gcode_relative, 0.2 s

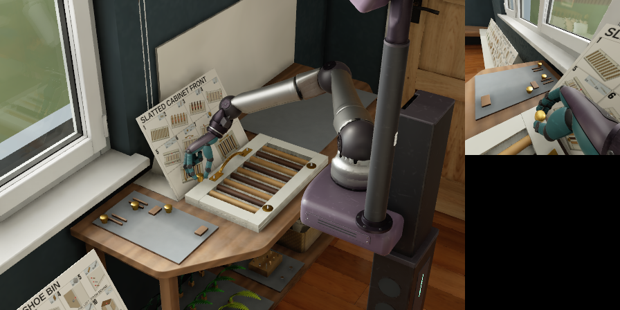R 595 -7 88, -29 33 -90, 75 66 0, 18, tips 16 30 124, 24 63 126, 7 63 125, -10 43 56, -22 42 51. Base. Camera -540 1453 1382, 47 -69 -55, -83 -56 -1

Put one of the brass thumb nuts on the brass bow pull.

G91 G1 X0.5 Y-24.3 Z0.3 A-0.1 B-0.1 C8.1 S3.0
